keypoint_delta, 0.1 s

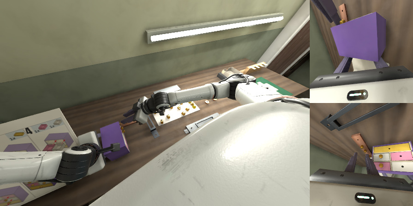R -165 493 306, -75 66 8, -10 0 -100, 32. L -249 506 173, -22 85 47, 36 52 -77, 70. Base. Camera 552, 0 76 65, 100 0 0

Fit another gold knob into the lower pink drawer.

R501502500499500500499500500 B500500500
